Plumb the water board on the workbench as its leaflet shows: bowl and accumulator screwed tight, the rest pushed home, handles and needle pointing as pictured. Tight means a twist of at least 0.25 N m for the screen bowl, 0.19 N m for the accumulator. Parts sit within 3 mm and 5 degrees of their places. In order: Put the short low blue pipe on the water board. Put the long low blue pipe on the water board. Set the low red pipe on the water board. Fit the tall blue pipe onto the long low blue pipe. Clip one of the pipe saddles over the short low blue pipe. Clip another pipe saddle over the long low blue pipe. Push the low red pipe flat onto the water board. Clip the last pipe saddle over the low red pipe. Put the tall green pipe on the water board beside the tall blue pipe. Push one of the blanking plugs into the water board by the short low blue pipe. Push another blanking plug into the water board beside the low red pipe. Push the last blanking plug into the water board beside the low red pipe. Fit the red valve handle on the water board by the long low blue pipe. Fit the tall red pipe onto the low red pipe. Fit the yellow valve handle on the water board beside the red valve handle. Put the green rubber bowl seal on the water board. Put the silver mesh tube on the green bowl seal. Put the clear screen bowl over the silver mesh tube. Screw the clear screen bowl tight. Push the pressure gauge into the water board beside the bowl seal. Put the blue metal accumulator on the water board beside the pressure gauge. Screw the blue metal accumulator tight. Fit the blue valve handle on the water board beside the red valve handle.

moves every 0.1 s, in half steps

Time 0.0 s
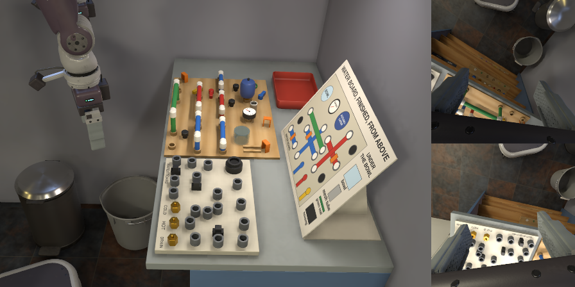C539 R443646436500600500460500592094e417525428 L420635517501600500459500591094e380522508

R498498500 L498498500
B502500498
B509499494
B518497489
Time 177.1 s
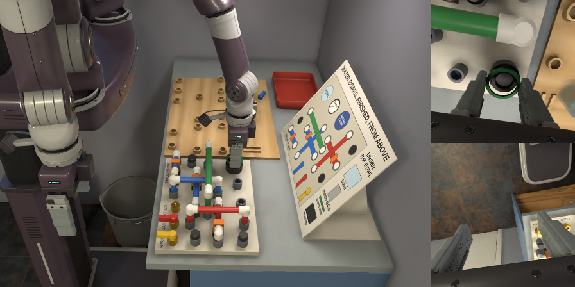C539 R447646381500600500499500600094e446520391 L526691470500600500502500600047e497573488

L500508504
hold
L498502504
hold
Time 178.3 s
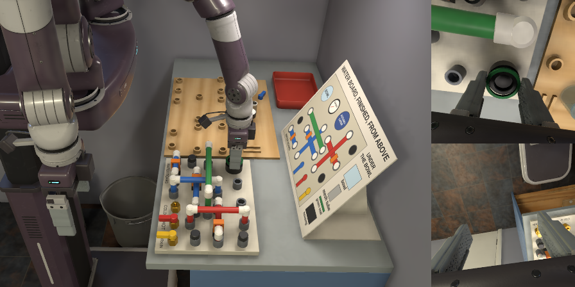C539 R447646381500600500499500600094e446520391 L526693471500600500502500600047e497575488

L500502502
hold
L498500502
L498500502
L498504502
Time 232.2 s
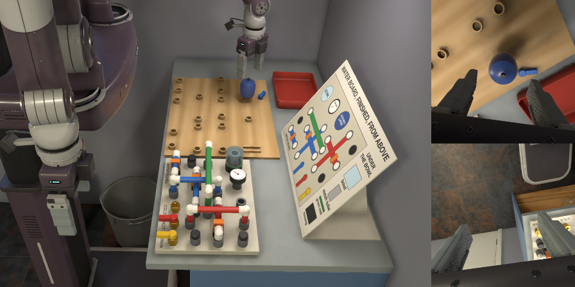C539 R448646382500600500499500600094e446520391 L540674560500600500570500571072e501562546

L500520500
L500540500
L498556500
L498554500
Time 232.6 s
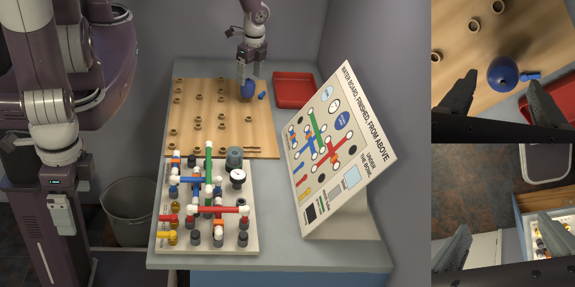C539 R447646382500600500499500600094e446520391 L540681560500600500570500571072e503568547

L498544500
L498530500
L498518500
L498510502
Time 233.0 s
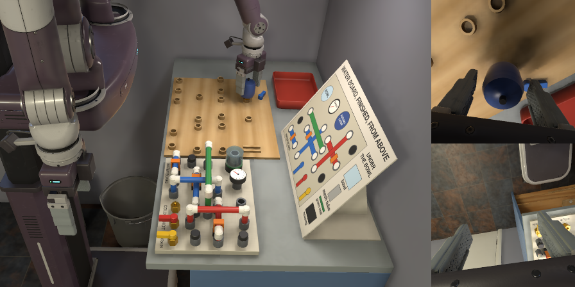C539 R448646382500600500499500600094e446520391 L540690560500600500570500571072e504575547

L498504502
L498502500
hold
L498498500
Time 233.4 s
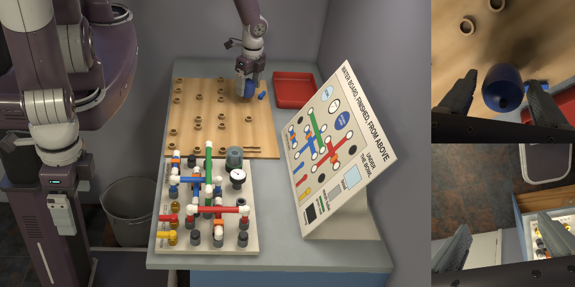C539 R448646382500600500499500600094e446520391 L540691560500600500570500571072e505575547

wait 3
L498498500500500500460
L498498500500500500460
L498498500500500500460
hold
L498500502500500500460
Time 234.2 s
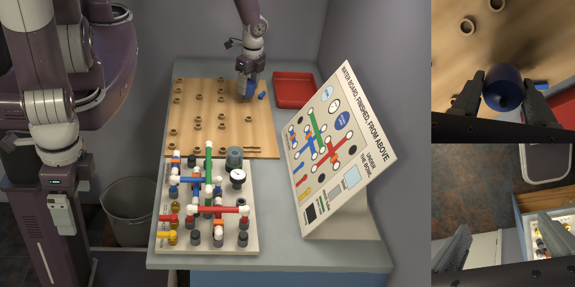C539 R448646382500600500499500600094e446520391 L540691560500600500570500571051e505575547

L498500502500500500490
L498486500500500500490
L498462500500500500490
L498444484500488498500
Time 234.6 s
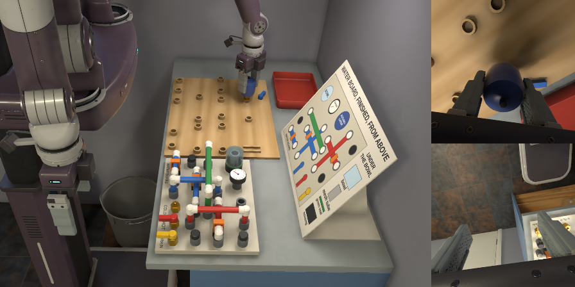C539 R448646382500600500499500600094e446520391 L540689560500600500570500571051e504572547

L493438452500468500500
L489446416500446502500
L487460386500428500500
L485472370500418500500
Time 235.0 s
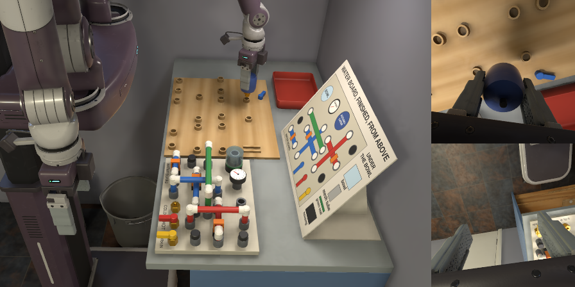C539 R447646382500600500499500600094e446520391 L539678547500600501547499588051e502561536

L485474368498414500500
L487474366498412500500
L487476368498414500500
L485476368498414500500
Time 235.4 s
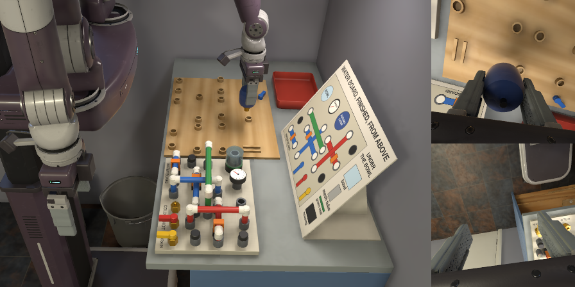C539 R448646381500600500499500600094e446520391 L536672516500600501478499597051e500555518

L485474368498414500500
L485476366498412500500
L485480368498414498500
L485486368498414498500
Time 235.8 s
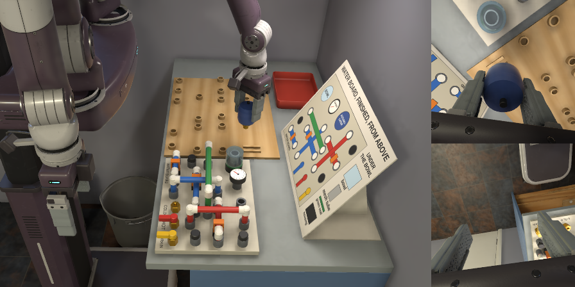C539 R447646381500600500499500600094e446520391 L534668491500600501429499571051e496553501

L485492366498412500500
L487500366498412500500
L485506368498412498500
L485520372498416498500
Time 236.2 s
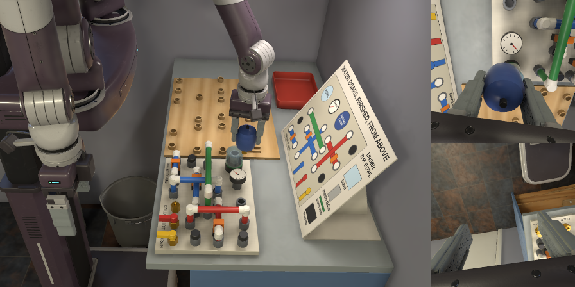C539 R447646381500600500499500600094e446520391 L531667462499600501401499514051e493559485

L487538380498422498500
L489550402498436498500
L493554432498454498500
L494544460498472498500
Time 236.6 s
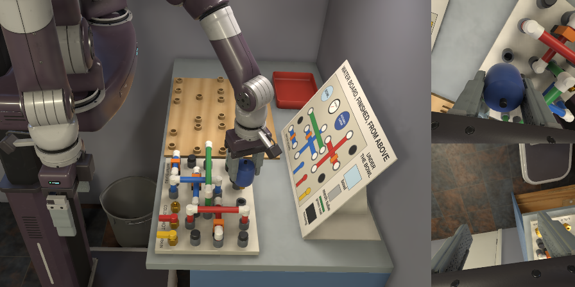C539 R447646381500600500499500600094e446520392 L529677438499600501408500460051e492574473

L496528480498486498500
L496512492498494498500
hold
L498498500
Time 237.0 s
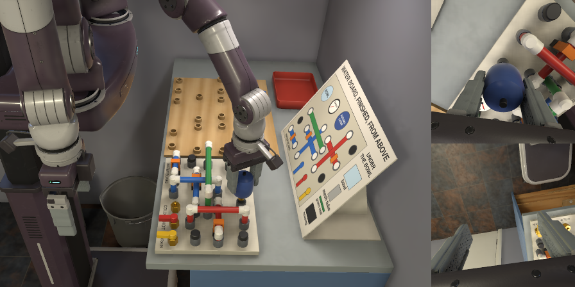C539 R448646381500600500499500600094e446520392 L529681435500600500411500454051e492578471

hold
hold
L500500502
L500504502
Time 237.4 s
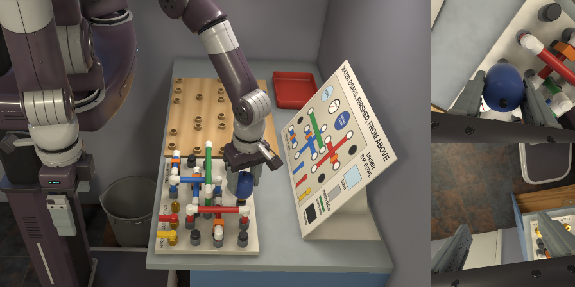C539 R447646381500600500499500600094e446520392 L529681435500600500411500454051e492578471

L500508504
L498510502
L498510502
L498508502
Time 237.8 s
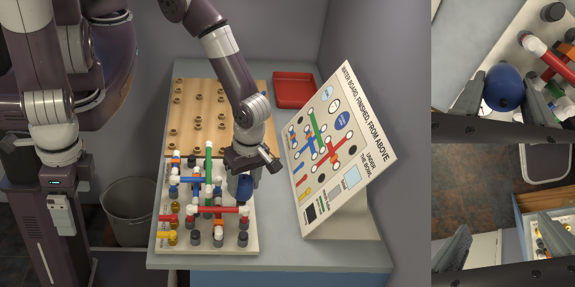C539 R447646381500600500499500600094e446520392 L529684435500600501411500454051e492581471

L498508502
L498506502
L498498502
hold
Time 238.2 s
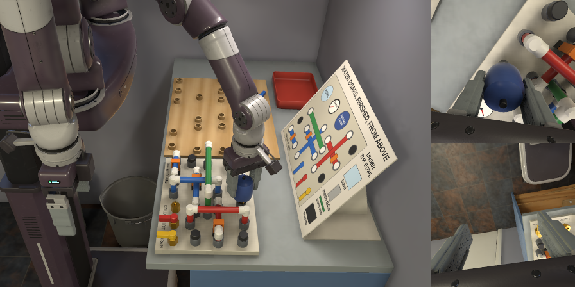C539 R447646382500600500499500600094e446520391 L529685435500600500411500454051e492581471

hold
hold
hold
hold
L498498500500528500500
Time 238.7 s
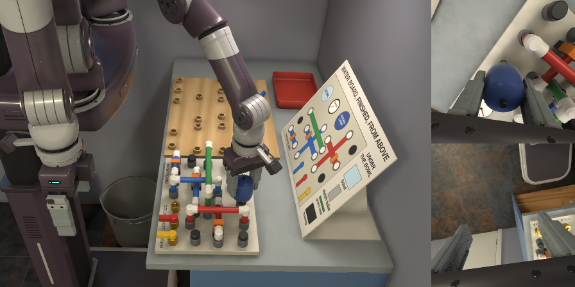C539 R447646381500600500499500600094e446520392 L529685435500600500411500454051e492581471

L498498500498560502500
L498498500498588502500
L498498500500604502500
L498498500500614502500
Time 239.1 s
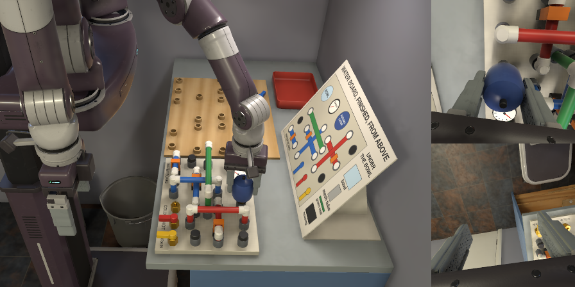C539 R447646381500600500499500600094e446520391 L529685435501600500403501522051e492581471

L498498500500614502500
L496498500500614504500
L496498500500616504500
L496498500502618504500
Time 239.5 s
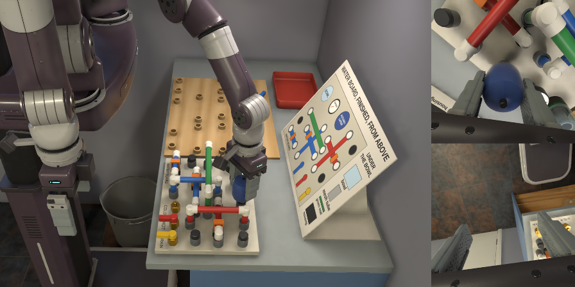C539 R448646381500600500499500600094e446520391 L530685435501600499443501582051e492581471

L496498502502616502500
L496498502502614502500
L496498502502614502500
L496498502504616502500
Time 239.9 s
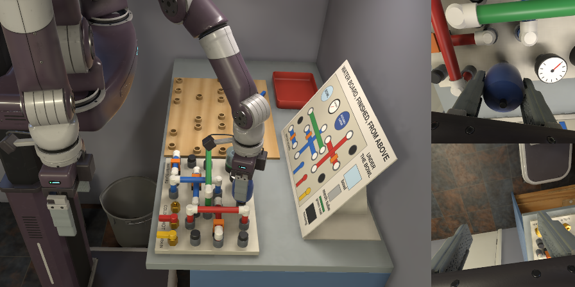C539 R448646381500600500499500600094e446520391 L529685435501600499536501593051e492581471

L496498502504616502500
L496498502502614500500
L496498502502614500500
L498498502502616500500
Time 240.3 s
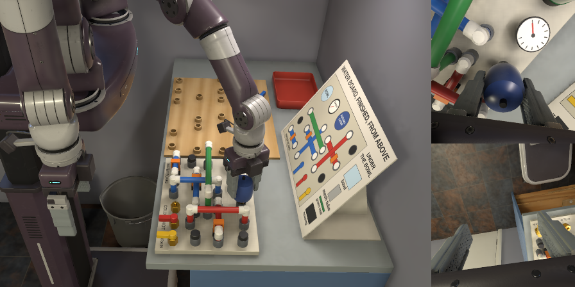C539 R448646381500600500499500600094e446520391 L529685435500600500594500534051e492581471

L498498504500616500500
L498498504500614500500
L498498502500616500500
L498498502500616500500
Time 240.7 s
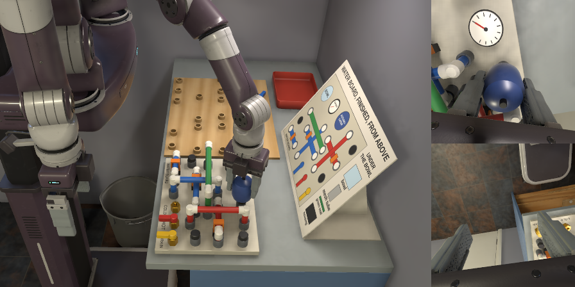C539 R447646381500600500499500600094e446520391 L529685435500600500592500461051e492581471

L498498502500616500500
L498498502500614502500
L500498502500614502500
L500498502500614502500
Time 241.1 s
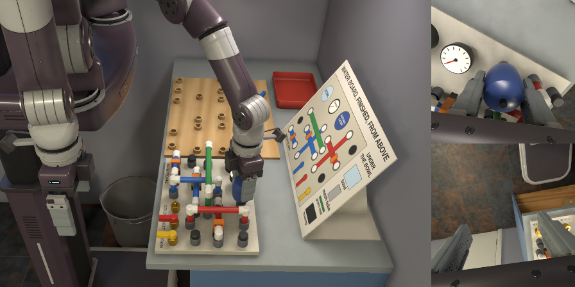C539 R447646381500600500499500600094e446520391 L529685435500600500521500402051e492581471

L500498502500612502500
L500498502500598502500
L500498502500576500500
L500498500500544500500
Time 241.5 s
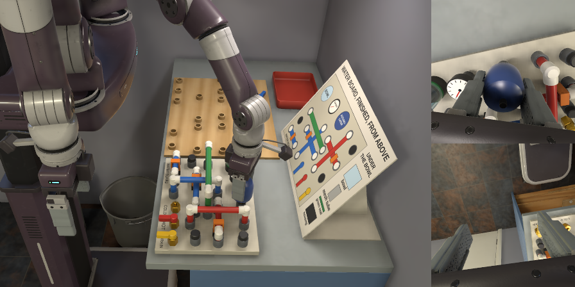C539 R447646381500600500499500600094e446520391 L529685435500600500461500408051e492581471

hold
hold
hold
L500498500500472500515
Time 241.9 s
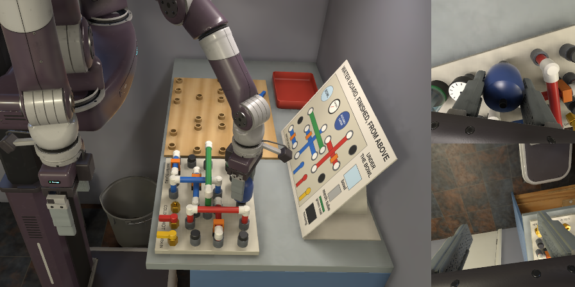C539 R447646381500600500499500600094e446520391 L529685435500600500455500411051e492581471

L500498500500440500512
L500498500500410500500
L498498504500392500500
L498498504500386498500
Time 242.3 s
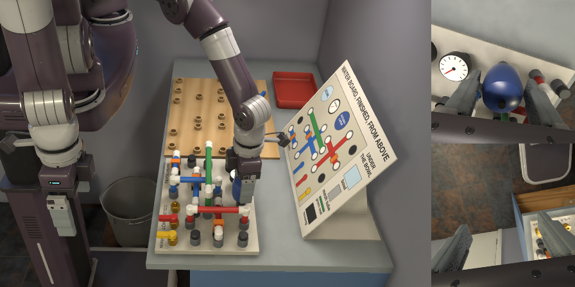C539 R448646381500600500499500600094e446520391 L529685435500600500524500403063e493581471

L498498504500386498500
L496498502500384500500
L498498502500384500500
L498500502502384500500
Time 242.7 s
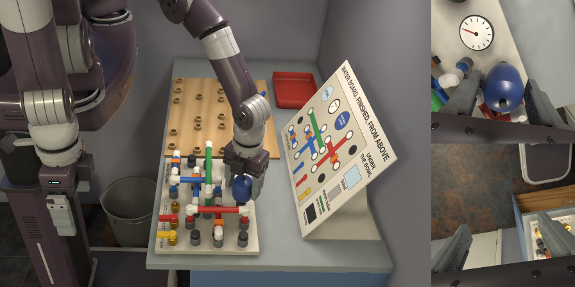C539 R447646381500600500499500600094e446520392 L529685435500600500589500454063e493581471

L498500502502384498500
L498498502500384498500
L498496502500384498500
L498498502500386500500
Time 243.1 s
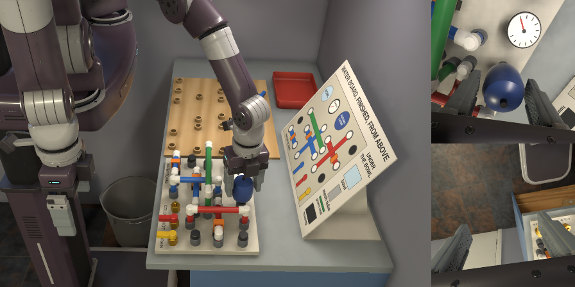C539 R447646381500600500499500600094e446520392 L529685435500600500593500538063e492581471

L498498502500384500500
L500498502500384498500
L498498502500384498500
L498498502500384498500
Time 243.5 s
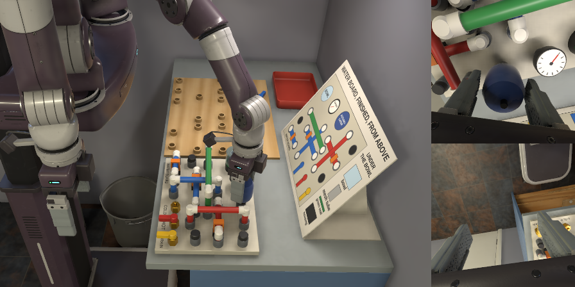C539 R447646381500600500499500600094e446520392 L529685435500600500532499595063e492581470

L498498502500384500500
L498498502500384500500
L498498502500384498500
L498498502500386498500
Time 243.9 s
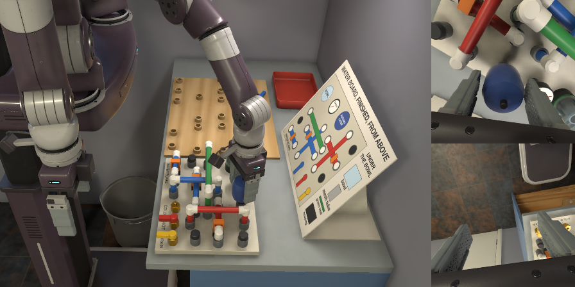C539 R447646381500600500499500600094e446520392 L529685435500600501449499586063e493581470

L498498502500386498500
L500498502500384498500
L500498502500384498500
L498498502500384498500
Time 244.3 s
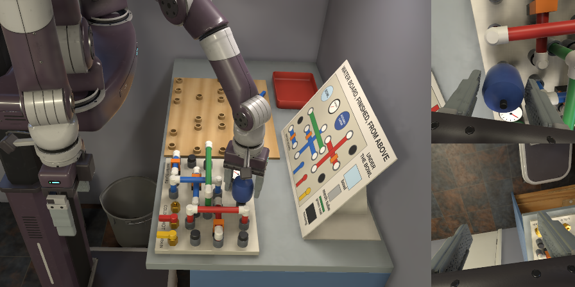C539 R447646381500600500499500600094e446520392 L529685435500600501402500518063e493581470

L498498502500388498500
L498498502500402498500
L498498502500424498500
L498498502500458500500
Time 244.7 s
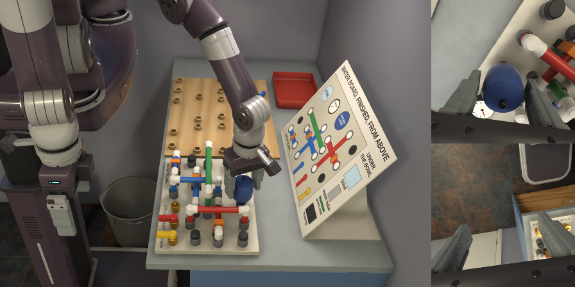C539 R447646381500600500499500600094e446520392 L529685435500600501411500454063e493581470

L498498502500486500500
hold
hold
L498498502498530500460
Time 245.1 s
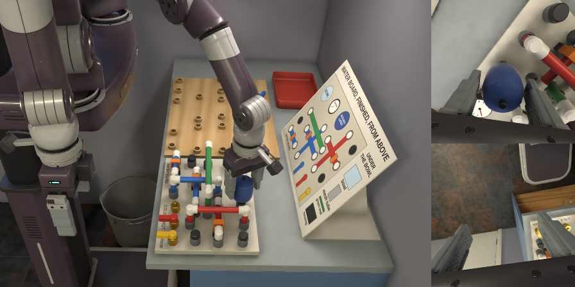C539 R447646381500600500499500600094e446520392 L529685435500600500411500454061e493581470

L498498502498562500460
L498498502500588500460
L498498502500606500490
L498498502500614502490
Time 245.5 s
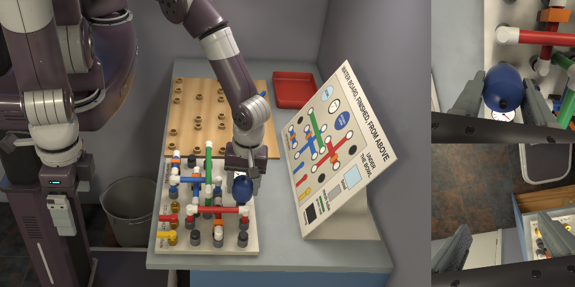C539 R448646381500600500499500600094e446520392 L529685435500600500402500521051e493581470

L498498502500616502490
L498498502500616502500
L498498502500616502500
L498498502500614502500
